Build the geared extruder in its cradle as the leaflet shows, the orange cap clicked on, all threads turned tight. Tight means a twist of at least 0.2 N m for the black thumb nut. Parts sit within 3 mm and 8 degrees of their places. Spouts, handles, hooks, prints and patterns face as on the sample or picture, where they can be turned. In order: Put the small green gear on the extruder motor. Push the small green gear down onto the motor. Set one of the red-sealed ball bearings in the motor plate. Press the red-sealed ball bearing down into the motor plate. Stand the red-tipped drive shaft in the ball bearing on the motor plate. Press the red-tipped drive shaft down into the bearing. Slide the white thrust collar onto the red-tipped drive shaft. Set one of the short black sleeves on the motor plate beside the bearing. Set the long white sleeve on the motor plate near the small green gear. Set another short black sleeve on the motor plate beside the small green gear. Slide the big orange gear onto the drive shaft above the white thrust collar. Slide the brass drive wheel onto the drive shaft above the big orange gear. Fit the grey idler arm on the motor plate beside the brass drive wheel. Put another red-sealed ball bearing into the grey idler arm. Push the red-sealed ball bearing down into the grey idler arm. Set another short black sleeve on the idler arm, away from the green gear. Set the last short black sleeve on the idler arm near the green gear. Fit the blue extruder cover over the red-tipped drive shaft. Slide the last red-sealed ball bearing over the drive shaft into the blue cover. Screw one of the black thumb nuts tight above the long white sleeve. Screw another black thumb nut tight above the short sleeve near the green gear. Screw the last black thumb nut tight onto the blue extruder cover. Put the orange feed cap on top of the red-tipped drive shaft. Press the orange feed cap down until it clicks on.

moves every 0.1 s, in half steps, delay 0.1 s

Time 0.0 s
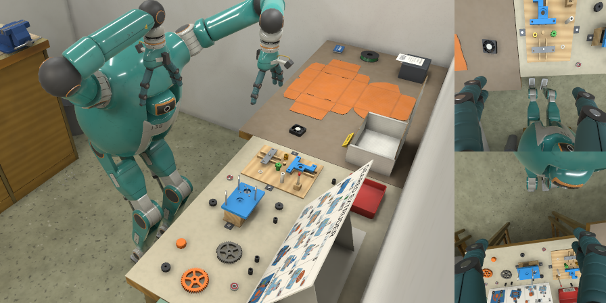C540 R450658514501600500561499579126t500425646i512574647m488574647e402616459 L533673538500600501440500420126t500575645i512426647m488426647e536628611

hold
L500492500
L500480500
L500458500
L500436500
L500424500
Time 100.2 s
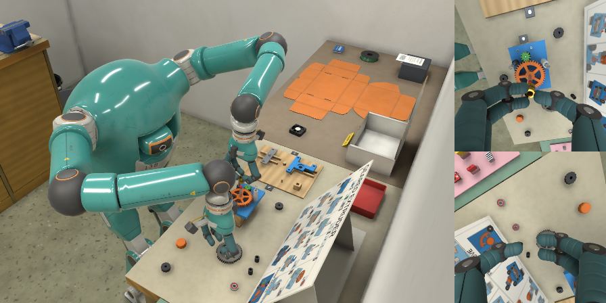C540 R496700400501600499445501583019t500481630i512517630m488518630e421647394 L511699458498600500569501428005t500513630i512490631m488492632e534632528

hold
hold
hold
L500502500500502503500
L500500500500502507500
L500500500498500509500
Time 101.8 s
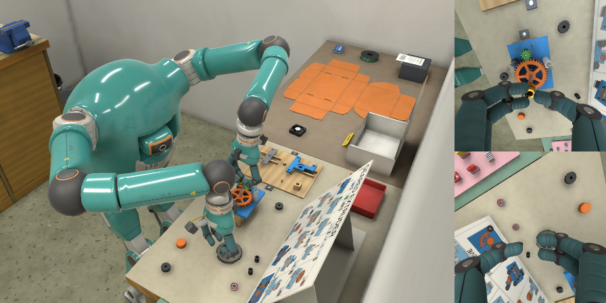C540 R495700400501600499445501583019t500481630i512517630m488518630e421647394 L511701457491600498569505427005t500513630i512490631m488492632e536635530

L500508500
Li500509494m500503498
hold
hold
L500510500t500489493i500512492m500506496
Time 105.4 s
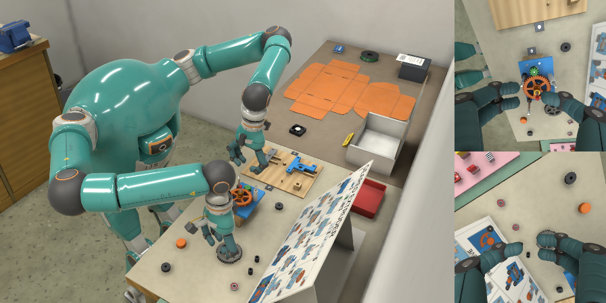C540 R495700400501600500445501583019t500481630i512517630m488518630e421647394 L517698473494600498573503432028t500523629i512478631m488478630e541633548

L535546582502488497500
L534546584502488497500
L534548584502490497500
L535546582502490497500
L535546582502490497500
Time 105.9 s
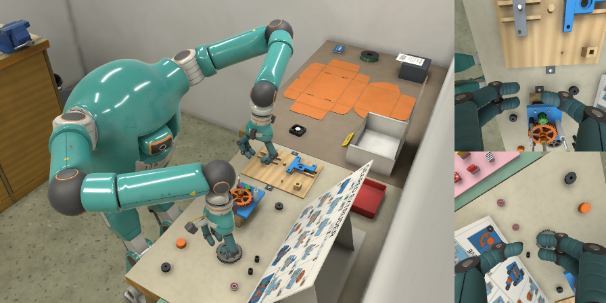C540 R495700400501600500445501583019t500481630i512517630m488518630e421647394 L526710496497600498580501440028t500523629i512478631m488478630e543637570

L534546581502488497500
L529540570501490496500e489514570
L525532559500492497500e486508555
L517522541501496498500
L511514526501496498500
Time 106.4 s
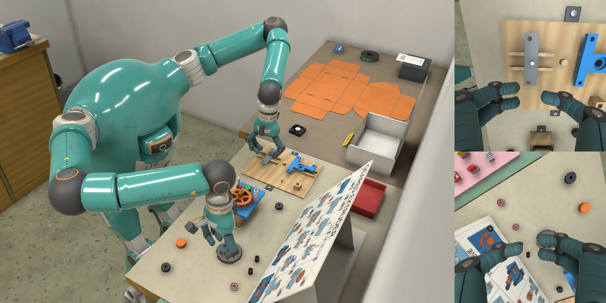C540 R495700400501600499445501583019t500481630i512517630m488518630e421647394 L534721515500600499585500447028t500523629i512478631m488478630e541641587

hold
hold
L500500500
hold
L501502498
L502508497
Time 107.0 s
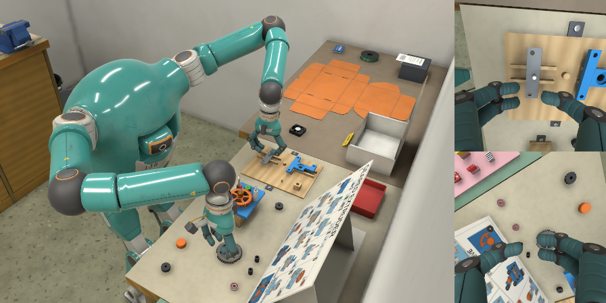C540 R495700400501600499445501583019t500481630i512517630m488518630e421647394 L535722517500600499586499449028t500523629i512478631m488478630e540642588

L502518494502502501500
L502526494
L501532496
L501526498
L500518500
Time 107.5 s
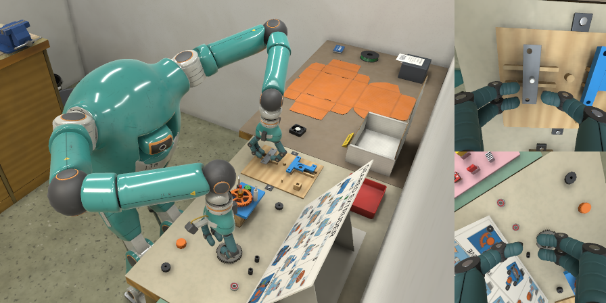C540 R496700400501600499445501583019t500481630i512517630m488518630e421647394 L535728516500600500585500448028t500523629i512478631m488478630e542644585

L500508500
hold
hold
Lt500494500i500505500m500505500
hold
Li500505500
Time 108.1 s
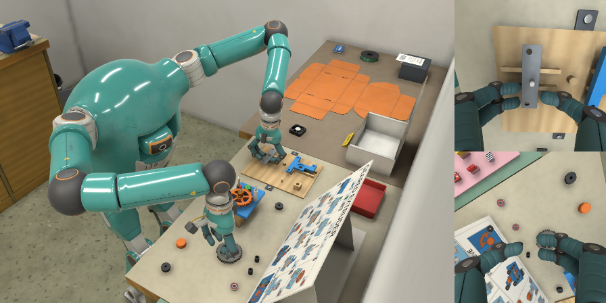C540 R495700400501600499445501583019t500481630i512517630m488518630e421647394 L535729516500600500585500448021t500519629i512481631m488481630e542645585

Lt500497500i500505500m500505500
Lt500502500i500501500m500501500
Lt500500499i500502499m500502499
Lt500499498i500502498
Lt500496498i500503498m500503499
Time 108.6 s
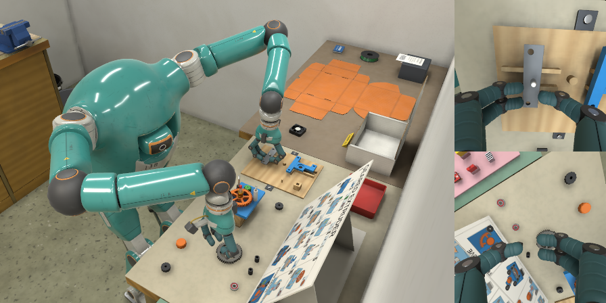C540 R495700400501600499445501583019t500481630i512517630m488518630e421647394 L535729516500600500585500448018t500519629i512483631m488484630e542645585

Lt500497499i500502499
hold
Lt500496499i500503500m500503499
Li500503499m500504498
Lt500495498i500504499
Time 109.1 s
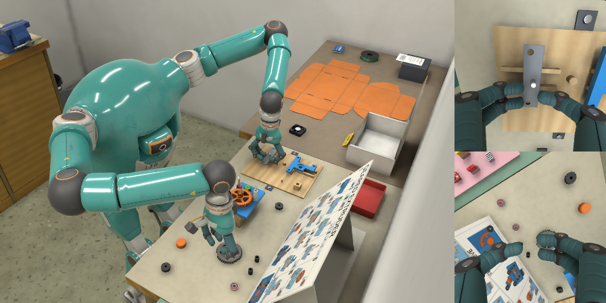C540 R495700400501600499445501583019t500481630i512517630m488518630e421647394 L535729516500600500585500448017t500518629i512484630m488484630e542644585

L500498500
L500490500
L496478495t500494498i500504499m500505498
L493464487
L483454469
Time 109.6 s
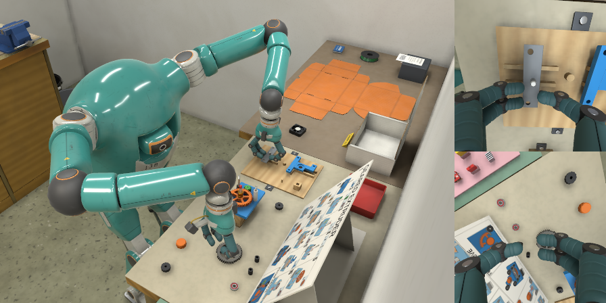C540 R496700400501600499445501583019t500481630i512517630m488518630e421647394 L535725515500600500585500448017t500518630i512484631m488484630e542643585

L472450451
L463452434e507472432
L458456423e504470415
L455458418e501472410
L453460416
